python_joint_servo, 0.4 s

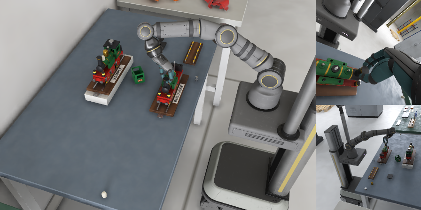R joints 3 50 38 47 2 112 -123, 469 154 156, 0 0 -100, -89 46 0, 19, tips 13 21 104, 20 52 106, 6 53 106. Torso joints 465. Base. Camera 184 1091 1061, 22 -64 -74, -95 -32 -1
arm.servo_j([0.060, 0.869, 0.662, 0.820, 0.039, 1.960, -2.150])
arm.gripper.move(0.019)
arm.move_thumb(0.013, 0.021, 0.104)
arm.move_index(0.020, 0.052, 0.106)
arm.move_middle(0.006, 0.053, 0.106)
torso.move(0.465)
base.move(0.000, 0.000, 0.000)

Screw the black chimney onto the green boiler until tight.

arm.servo_j([0.264, 0.625, 0.640, 1.216, 0.275, 1.543, -1.802])
arm.gripper.move(0.003)
arm.move_thumb(0.014, 0.029, 0.103)
arm.move_index(0.019, 0.048, 0.104)
arm.move_middle(0.005, 0.050, 0.104)
